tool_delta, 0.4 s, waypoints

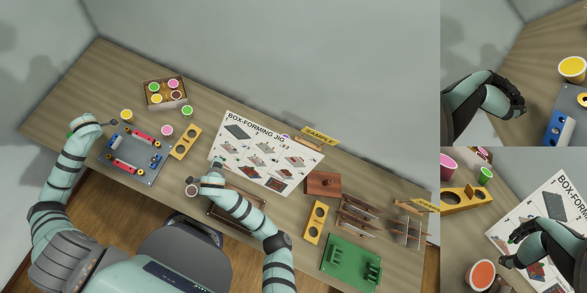R 70 849 180, 0 100 -1, 34 1 94, 36, tips 12 15 105, 18 64 105, 4 64 105. L -398 849 339, 0 100 0, 65 0 -76, 19, tips 13 -23 104, 18 -54 105, 3 -55 105. Base. Camera 964, 10 95 30, 99 -11 0

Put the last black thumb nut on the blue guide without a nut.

R500500500500500500499t500499500i500500500m499499500 L512550524500500484485t502484495i499510497m500506498 B500500500
